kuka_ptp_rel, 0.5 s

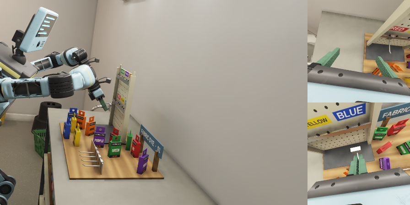R joints 136 27 -91 102 -108 80 69, 597 -72 1030, 57 7 -82, 14 -99 1, 3. L joints 144 56 -88 116 -98 87 60, 543 264 1092, 56 0 -83, 1 -100 0, 110. Torso joints 365. Base. Camera 438 -1658 1420, 25 95 -19, 96 -22 17

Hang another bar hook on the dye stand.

R: PTP_REL {A1 -0.45, A2 -17.30, A3 -0.24, A4 -21.14, A5 0.73, A6 -1.55, A7 -3.58}
R: GRIP(0.0)
L: PTP_REL {A1 -0.02, A2 -0.12, A3 -0.03, A4 0.02, A5 -0.04, A6 0.02, A7 0.12}
